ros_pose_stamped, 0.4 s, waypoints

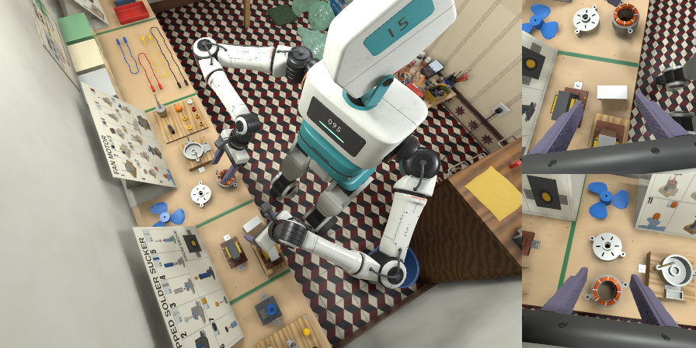R 425 -217 930, 42 -11 -90, -25 -97 0, 76. L 458 34 927, 4 -42 -91, -100 -8 0, 93. Camera 647 179 1887, -31 -27 -91, -74 67 6
right_pose: {position: {x: 0.4254, y: -0.2174, z: 0.9300}, orientation: {x: 0.967, y: -0.121, z: 0.222, w: 0.028}}
right_gripper: {position: 0.0756}
left_pose: {position: {x: 0.4578, y: 0.0338, z: 0.9269}, orientation: {x: 0.719, y: -0.661, z: 0.159, w: 0.146}}
left_gripper: {position: 0.0934}

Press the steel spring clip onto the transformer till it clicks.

right_pose: {position: {x: 0.4255, y: -0.2174, z: 0.9299}, orientation: {x: 0.967, y: -0.121, z: 0.221, w: 0.029}}
left_pose: {position: {x: 0.4534, y: 0.0034, z: 0.9093}, orientation: {x: 0.666, y: -0.714, z: 0.149, w: 0.156}}
